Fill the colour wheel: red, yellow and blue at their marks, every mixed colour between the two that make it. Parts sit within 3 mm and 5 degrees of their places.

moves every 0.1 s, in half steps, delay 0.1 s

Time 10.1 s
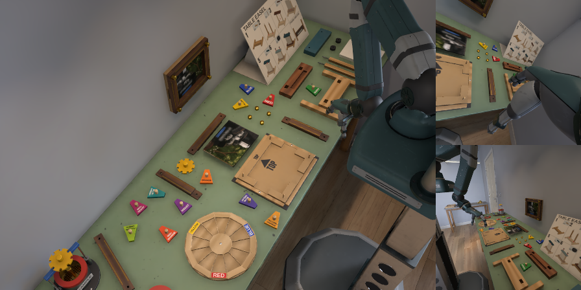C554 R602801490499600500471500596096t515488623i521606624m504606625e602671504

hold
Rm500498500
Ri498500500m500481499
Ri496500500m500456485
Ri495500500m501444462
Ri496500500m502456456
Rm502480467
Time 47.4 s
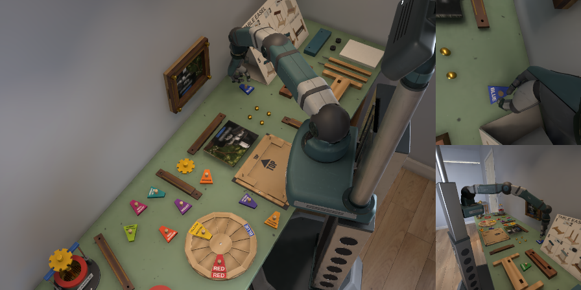C554 R525843589560580500420560499000t521535623i518558608m506544574e546740522

hold
R500502496
R503506494
R503512494
R502518496
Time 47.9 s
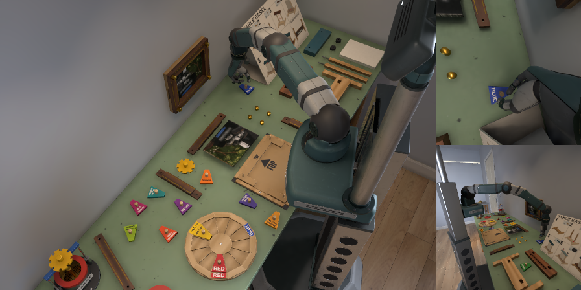C554 R526844588560580501420560499000t521535623i518558608m506544574e546740522

R502524498
R500526500
R500522500
R500518500
hold
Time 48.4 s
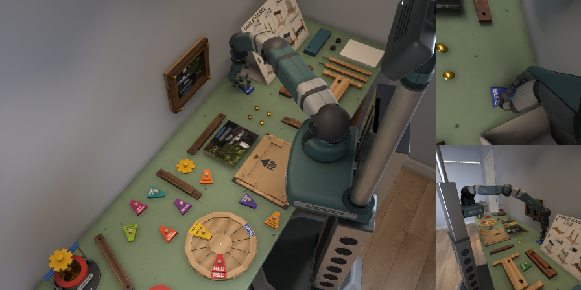C554 R526850588560580501420560499001t521535623i518558608m506544574e546745522

Rt501499500
Rt501498500
R500500498
Rt499498500
Rt498499500
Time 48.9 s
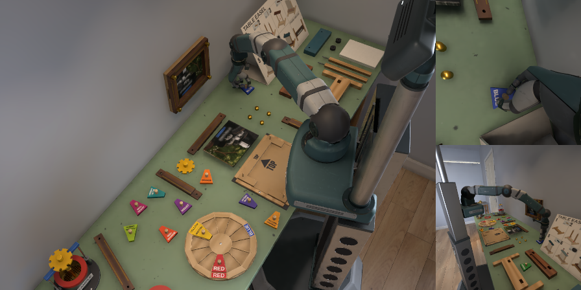C554 R526851588560580501420560499002t522534623i518558608m506544574e546745522

Rt497496500
Rt497503500
Rt499509498
hold
Rt500509498
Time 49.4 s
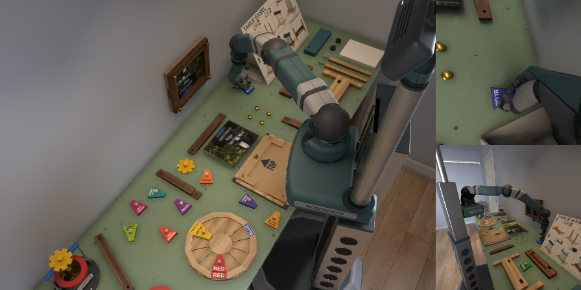C554 R526851588560580501420560499000t519536623i518558608m506544574e546745522

Rt502509498
hold
hold
Rt501507498
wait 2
R500492500
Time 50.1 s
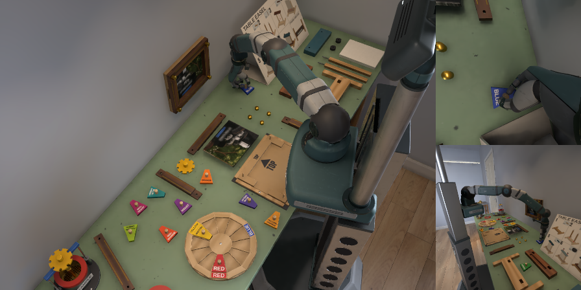C554 R526851588560580501420560499000t520538623i518559608m506544574e546745522

R500478500
R500450496
R499430488500498500500
R496436461500492500500
R493454429500486500500
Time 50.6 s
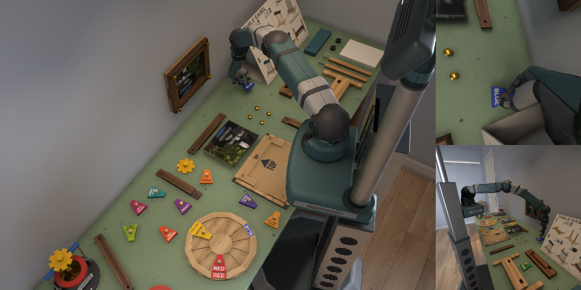C554 R526841587560580501420560499000t521539623i518560609m506544574e546735521

R491474396500482500500
R489490376498478500500
R490500366498476500500
R490502364498474500500
R490500362498476498500
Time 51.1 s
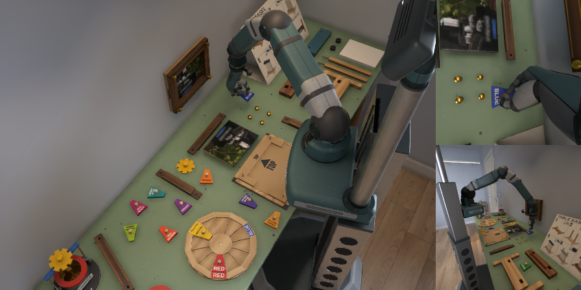C554 R523835556558580514422560483000t521539623i518560609m506544574e541705508

R490500362498476498500
R492502364498476500500
R492502364498474500500
R490500364498474500500
R490500364498476500500
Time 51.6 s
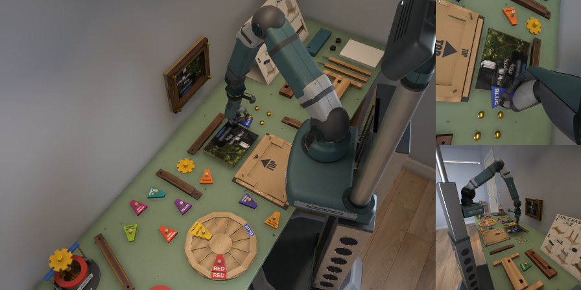C554 R520835519553580528429560464000t521539623i518560609m506544574e532693492

R490500364498476500500
R490502364498476500500
R490502364500474500500
R490500366500474500500
R492500366500476498500
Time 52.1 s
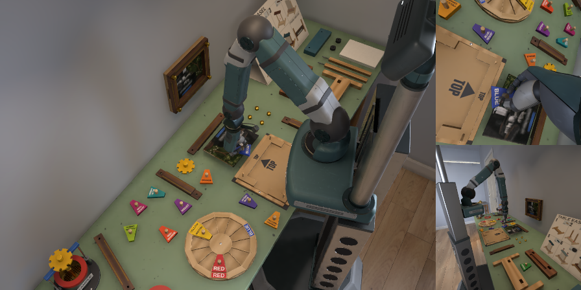C554 R517835483545580540439560448000t521539623i518560609m506544574e521688470

R490502364500476498500
R490502364500476500500
R490502366500476500500
R490502366500474500500
R490502364500474500500
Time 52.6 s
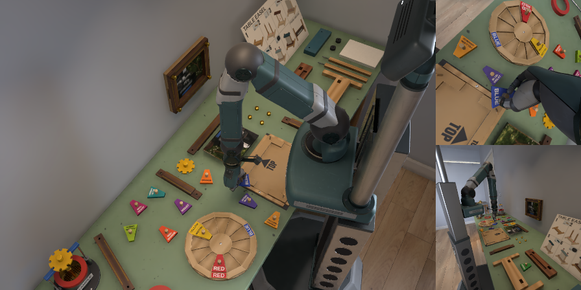C554 R515835450536580548452560436000t521539623i518560609m506544574e516688445

R490500364500476500500
R490502368500476500500
R490506382500480500500
R492514403500484500500
R492532439500490500500
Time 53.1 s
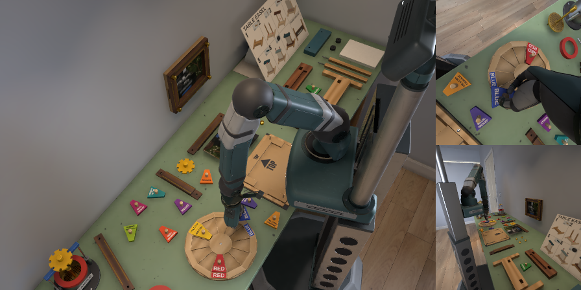C554 R513836413523580556469560426000t521539623i518560609m506544574e521690412

R495546471500494500500
R497540490
R498524498
R500512500
hold
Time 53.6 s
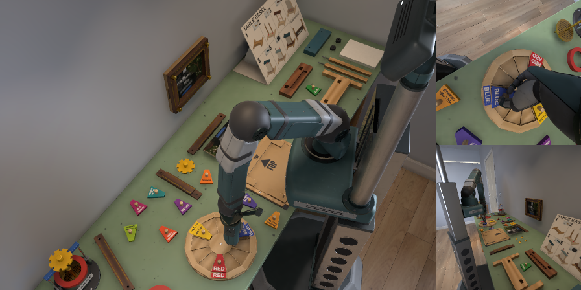C554 R512844407521580557472560425000t521539623i518560609m506544574e518698407

hold
hold
R500502498500494500500
R500506496500488500500
R500510498
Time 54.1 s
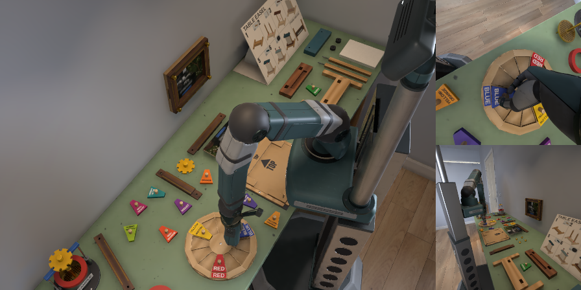C554 R512845406519580557475560424000t521539623i518560609m506544574e517699406

R500510500500496500500
R500510500
R498508498
R498508500
R500506502
